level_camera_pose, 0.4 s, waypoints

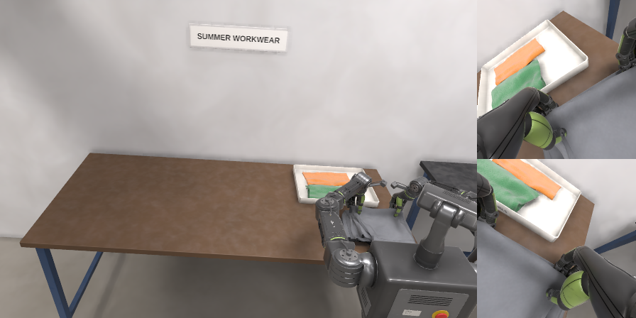R 821 1091 1342, -13 97 -22, 5 23 97, 25, tips 15 26 124, 21 66 125, 4 65 125, -12 65 121, -27 67 109. L 645 1092 1352, 12 96 -25, -5 -25 -97, 23, tips 15 -27 125, 21 -65 126, 4 -65 125, -13 -65 122, -28 -67 109. Base. Camera 1154, 2 52 85, 100 -5 0
R705773586487597478505523597025t500500500i500500500m500500500r500500500l500500500 L661773588512596475495475403023t500500500i500500500m500500500r500500500l500500500 B500500500

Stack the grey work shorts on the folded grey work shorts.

R705772587487597481505520598034t500496500i500506500m500506500r500507500l500507500 L661772590512597479495479402034t500505500i500495500m500495500r500494500l500494500
